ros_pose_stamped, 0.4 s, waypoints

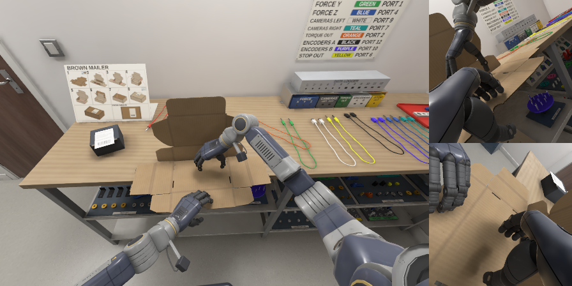R 538 -32 925, 7 0 -100, 0 100 0, 72, tips 15 3 124, 20 91 126, 4 90 126, -12 91 121, -27 89 109. L 387 3 872, 36 -48 -80, -65 48 -58, 57, tips 15 -11 124, 21 -82 125, 4 -83 125, -12 -83 122, -28 -85 109. Base. Head -5 44. Camera 115 -7 1469, 72 -6 -70, -9 -100 0
right_pose: {position: {x: 0.5380, y: -0.0319, z: 0.9252}, orientation: {x: -0.001, y: 0.999, z: -0.001, w: 0.035}}
right_gripper: {position: 0.0722}
right_thumb: {thumb_x: 0.0147, thumb_y: 0.0033, thumb_z: 0.1245}
right_index: {index_x: 0.0205, index_y: 0.0905, index_z: 0.1258}
right_middle: {middle_x: 0.0038, middle_y: 0.0904, middle_z: 0.1256}
right_ring: {ring_x: -0.0123, ring_y: 0.0906, ring_z: 0.1214}
right_little: {little_x: -0.0267, little_y: 0.0889, little_z: 0.1092}
left_pose: {position: {x: 0.3867, y: 0.0027, z: 0.8721}, orientation: {x: -0.404, y: 0.859, z: -0.309, w: 0.067}}
left_gripper: {position: 0.0567}
left_thumb: {thumb_x: 0.0152, thumb_y: -0.0109, thumb_z: 0.1239}
left_index: {index_x: 0.0208, index_y: -0.0825, index_z: 0.1251}
left_middle: {middle_x: 0.0038, middle_y: -0.0828, middle_z: 0.1255}
left_ring: {ring_x: -0.0124, ring_y: -0.0829, ring_z: 0.1216}
left_little: {little_x: -0.0275, little_y: -0.0850, little_z: 0.1094}
base: {forward: 0.0000, left: 0.0000, turn_left: 0.000}
head: {pan: -0.089, tilt: 0.768}

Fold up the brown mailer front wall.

right_pose: {position: {x: 0.5568, y: -0.0239, z: 0.8948}, orientation: {x: 0.001, y: 0.999, z: 0.001, w: 0.035}}
right_thumb: {thumb_x: 0.0149, thumb_y: 0.0036, thumb_z: 0.1246}
right_index: {index_x: 0.0205, index_y: 0.0911, index_z: 0.1258}
right_middle: {middle_x: 0.0038, middle_y: 0.0902, middle_z: 0.1256}
right_ring: {ring_x: -0.0122, ring_y: 0.0910, ring_z: 0.1213}
right_little: {little_x: -0.0281, little_y: 0.0922, little_z: 0.1082}
left_pose: {position: {x: 0.4110, y: 0.0106, z: 0.8744}, orientation: {x: -0.400, y: 0.861, z: -0.309, w: 0.062}}
left_gripper: {position: 0.0564}
left_thumb: {thumb_x: 0.0152, thumb_y: -0.0116, thumb_z: 0.1239}
left_index: {index_x: 0.0209, index_y: -0.0827, index_z: 0.1253}
left_middle: {middle_x: 0.0038, middle_y: -0.0818, middle_z: 0.1244}
left_ring: {ring_x: -0.0124, ring_y: -0.0828, ring_z: 0.1216}
base: {forward: 0.0002, left: 0.0000, turn_left: 0.000}
